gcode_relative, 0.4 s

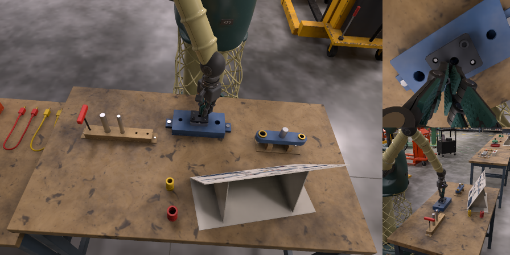R 606 -153 953, 0 0 -100, -85 -53 0, 6. Camera 1292 -349 1744, -60 12 -79, 13 99 6

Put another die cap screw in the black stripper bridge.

G91 G1 X0.4 Y0.3 Z0.2 A0.3 B-0.2 C-41.9 S19.5
